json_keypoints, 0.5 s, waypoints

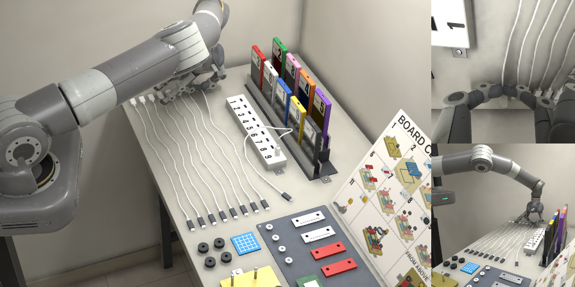R 462 580 21, -10 11 -99, -95 -30 6, 0, tips 0 -12 158, 30 124 157, 0 7 161, -30 124 158. Base. Camera 361 -1024 1251, 7 74 -67, 100 -9 1
{"arm": {"points": [474.1, 566.0, 139.8, 471.6, 582.5, 20.6, 452.6, 576.5, 21.8], "thumb": [0.0, -11.5, 157.7], "index": [30.3, 124.4, 157.3], "middle": [0.0, 7.3, 160.7], "ring": [-30.3, 123.8, 157.8]}, "base": [0.0, 0.0, 0.000]}

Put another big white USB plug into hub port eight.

{"arm": {"points": [463.8, 525.7, 188.3, 510.8, 522.1, 77.5, 495.2, 510.2, 73.1], "thumb": [0.0, 1.6, 149.4], "index": [30.3, 126.6, 155.0], "middle": [0.0, -14.7, 145.4], "ring": [-30.3, 126.0, 155.7]}, "base": [-0.1, 0.0, 0.000]}
